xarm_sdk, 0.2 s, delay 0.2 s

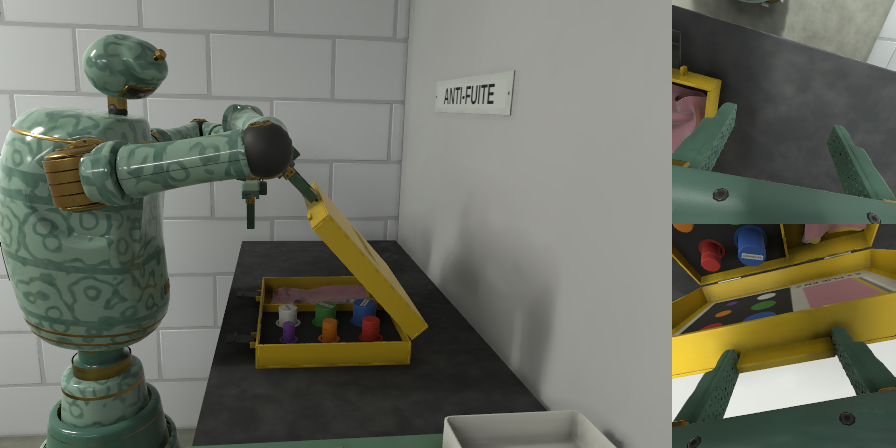R 473 -24 1139, 69 -4 -72, 4 100 -2, 80. L 340 290 1005, -1 0 -100, 0 100 0, 80. Base. Camera 353 -1153 1328, 15 96 -22, 99 -15 2
right.set_servo_cartesian([473.5, -24.0, 1138.6, -178.4, 43.7, 178.6])
right.set_gripper_position(619)
left.set_servo_cartesian([340.0, 290.1, 1005.5, -179.8, -0.3, -179.9])
left.set_gripper_position(620)
base.move(0.0, 0.0, 0.0)

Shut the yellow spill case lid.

right.set_servo_cartesian([434.7, -23.2, 1101.8, -178.8, 39.0, 178.5])
right.set_gripper_position(596)
left.set_servo_cartesian([340.9, 289.4, 1005.5, -179.9, -0.3, -179.9])
base.move(-0.1, 0.2, 0.0)
